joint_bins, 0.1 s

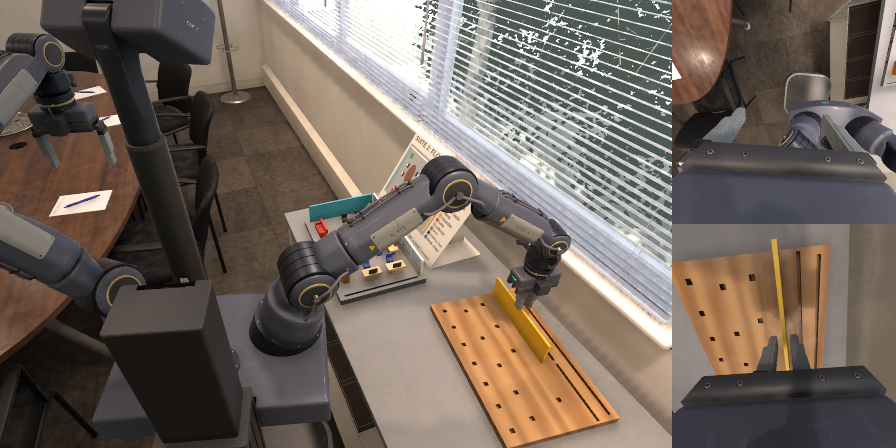R joints 75 41 -14 63 9 57 -97, 126 -752 111, 0 0 -100, 15 -99 0, 18. L joints -35 -13 -12 90 -22 110 17, 277 269 514, 0 0 -100, 0 -100 0, 110. Torso joints 544. Base. Camera -568 -225 958, 79 -5 -62, -8 -100 -2

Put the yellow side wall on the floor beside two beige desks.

129 131 129 127 129 126 127 41 128 128 128 128 128 128 128 255 128 128 128 128
